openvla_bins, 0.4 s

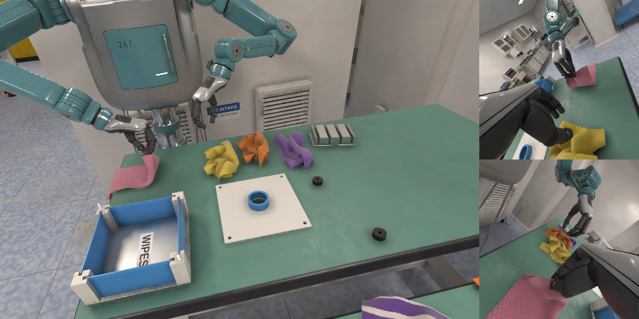R -277 -30 806, 26 77 58, 95 -30 -3, 0, tips 14 38 124, 18 50 125, 3 46 125. L -103 -119 829, 3 86 52, 63 -42 65, 32, tips 15 -23 124, 21 -70 125, 4 -70 125. Base. Camera 503, -8 -81 -57

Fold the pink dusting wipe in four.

102 135 127 131 139 111 1 128 128 128 128 128 128 128 128 128 128 128 128 128 128 128 84 128 128 128 128 128 128 128 128 128 128 128 128
